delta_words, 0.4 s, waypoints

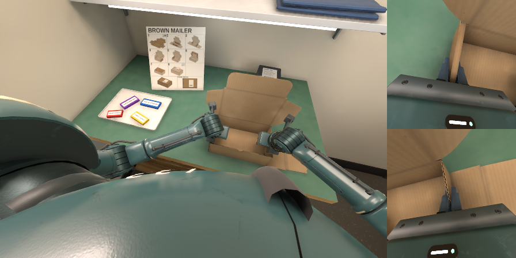R 306 551 345, 15 85 50, 96 0 -29, 2. L 89 548 392, 16 86 49, 96 -2 -28, 13. Base. Head 24 53. Camera 569, 0 80 60, 100 0 0

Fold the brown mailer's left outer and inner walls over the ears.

R left 3 down 22 near 4 tipnear 1 ccw 1 close 2 L left 2 up 4 away 5 tipaway 2 tipleft 1 close 1 B500500500
